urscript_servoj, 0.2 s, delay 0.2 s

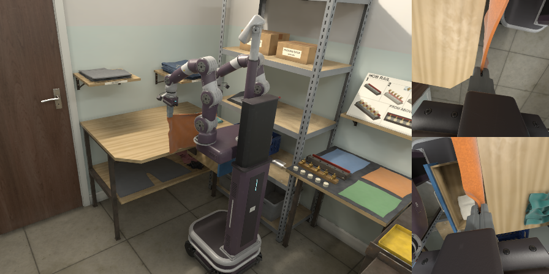R joints -21 -10 17 117 -1 54 -69, 325 -93 1072, 5 0 -100, 100 0 5, 5. L joints 15 -9 12 121 1 53 -105, 329 255 1072, 6 0 -100, -100 0 -6, 3. Torso joints 682. Base. Camera -1100 1169 1744, 69 -58 -43, -62 -78 6
servoj([-0.3587, -0.1768, 0.2922, 2.0375, -0.0217, 0.9377, -1.1999]) # right
rq_move(243) # right
servoj([0.2531, -0.1564, 0.2161, 2.1048, 0.0210, 0.9171, -1.8410]) # left
rq_move(248) # left
set_torso([0.682])
set_base([0.000, 0.000, 0.0000])

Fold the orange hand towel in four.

servoj([-0.3361, -0.0486, 0.3014, 2.0595, -0.0066, 0.8078, -1.2305]) # right
rq_move(237) # right
servoj([0.2616, -0.0701, 0.2879, 2.0697, 0.0126, 0.8249, -1.8434]) # left
rq_move(255) # left
set_torso([0.685])
